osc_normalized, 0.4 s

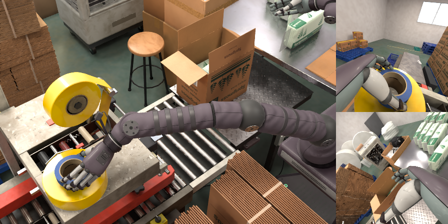R 543 -71 201, 54 75 -39, 66 -66 -36, 114, tips 15 -24 137, 21 109 141, 4 109 141, -13 110 136, -28 111 118. L 453 965 86, 54 50 -68, 60 -79 -11, 100, tips 15 15 140, 21 -96 141, 3 -103 141, -13 -101 136, -27 -99 120. Camera -317 1178 1157, 53 -42 -74, -62 -78 0

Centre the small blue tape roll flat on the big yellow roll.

[0.001, -0.002, -0.001, 0.000, 0.000, 0.000, -1.00, 0.000, 0.000, 0.000, 0.000, 0.000, 0.000, 0.000, 0.000, 0.000, 0.000, 0.000, 0.000, 0.000, 0.000, 0.000, -0.003, -0.001, -0.013, 0.000, 0.000, 0.000, -0.49, -0.002, 0.018, -0.001, 0.003, -0.009, -0.001, 0.002, -0.009, 0.001, 0.001, -0.006, 0.004, 0.000, 0.000, 0.000]
